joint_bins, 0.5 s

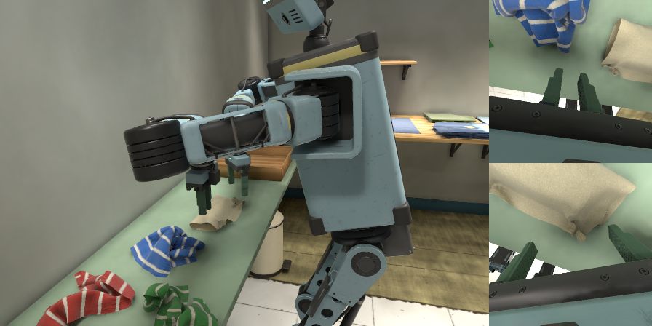R joints 100 26 -107 124 75 -76 61, 315 -75 82, 0 1 -100, 64 -77 0, 110. L joints 100 48 -101 132 78 -82 84, 328 182 122, 0 0 -100, -1 -100 0, 24. Torso joints 485. Base. Camera -40 988 548, 28 -90 -32, -96 -28 -3

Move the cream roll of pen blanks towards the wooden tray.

131 110 129 103 140 131 49 255 136 146 128 110 140 131 91 56 128 128 128 128
